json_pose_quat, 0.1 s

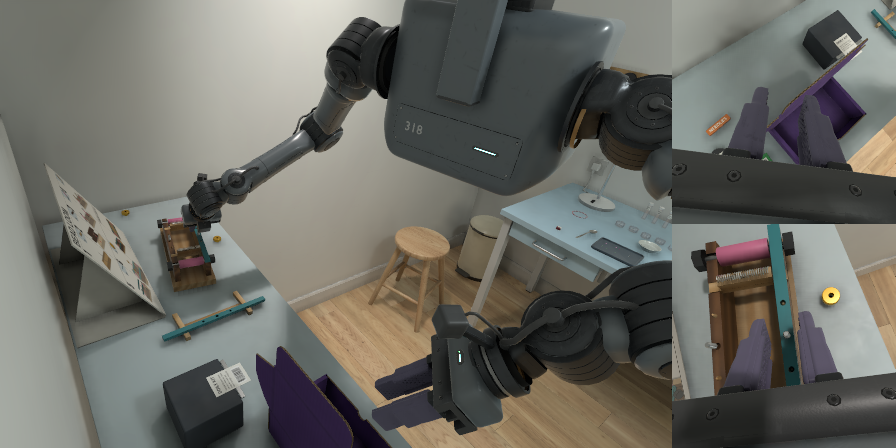R 178 -635 108, -26 -60 -75, -92 40 0, 27. L 446 150 349, 35 -61 -71, -86 -50 0, 30. Base. Camera 745 262 765, -69 -50 -52, -64 76 10
{"right": {"position": [0.178, -0.635, 0.108], "rotation": [0.294, 0.515, -0.782, 0.191], "gripper": 0.027}, "left": {"position": [0.446, 0.150, 0.349], "rotation": [0.191, 0.801, -0.461, 0.330], "gripper": 0.030}, "base": [0.000, 0.000, 0.000]}

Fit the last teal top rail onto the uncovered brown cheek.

{"right": {"position": [0.185, -0.616, 0.131], "rotation": [0.285, 0.549, -0.758, 0.204]}}
